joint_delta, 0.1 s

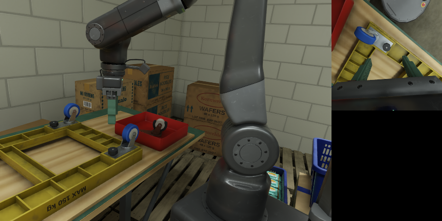R joints -33 17 101 0 62 160, 408 146 193, 0 0 -100, -80 60 0, 72. Torso joints 464. Base. Camera -125 479 413, 66 -69 -30, -70 -71 8

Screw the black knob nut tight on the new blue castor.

done
